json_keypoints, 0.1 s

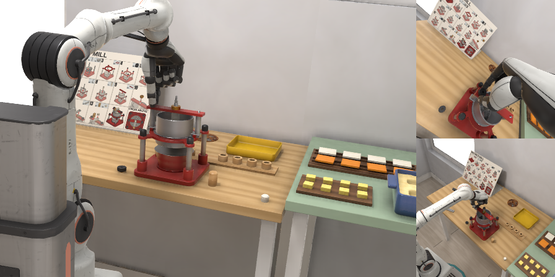R 572 -69 220, 0 -1 -100, 100 0 0, 10, tips 21 44 177, 22 87 179, 9 63 98, -14 58 89, -31 58 79. Base. Camera -944 -441 596, 95 13 -30, 16 -98 8
{"arm": {"points": [571.7, -67.6, 339.7, 556.9, -68.8, 219.7, 586.6, -68.9, 219.8], "thumb": [20.5, 44.1, 176.8], "index": [22.2, 86.9, 178.7], "middle": [9.4, 63.4, 98.2], "ring": [-14.1, 57.9, 88.6], "little": [-31.0, 57.9, 79.5]}, "base": [0.0, 0.0, 0.000]}

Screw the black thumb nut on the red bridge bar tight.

{"arm": {"points": [571.6, -67.1, 339.8, 553.4, -68.2, 219.8, 589.8, -68.4, 219.8], "thumb": [20.8, 39.5, 176.3], "index": [22.8, 91.5, 178.1], "middle": [9.3, 63.4, 97.6], "ring": [-14.2, 57.9, 88.8], "little": [-30.6, 58.0, 79.5]}}
